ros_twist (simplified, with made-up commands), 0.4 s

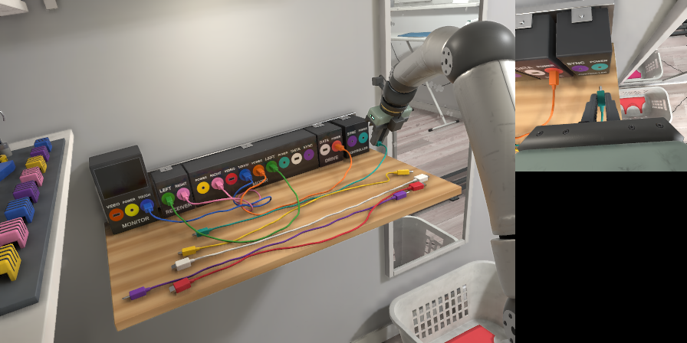R 574 -446 66, 47 -16 -87, -33 -95 0, 14. Base. Camera -17 473 482, 72 -57 -40, -66 -73 -15

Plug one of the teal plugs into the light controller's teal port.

twist: {linear: {x: 0.052, y: -0.019, z: -0.001}, angular: {x: -0.04, y: -0.11, z: 0.00}}
gripper: {position: 0.000}
cmd_vel: {linear: {x: 0.000, y: 0.000}, angular: {z: 0.000}}
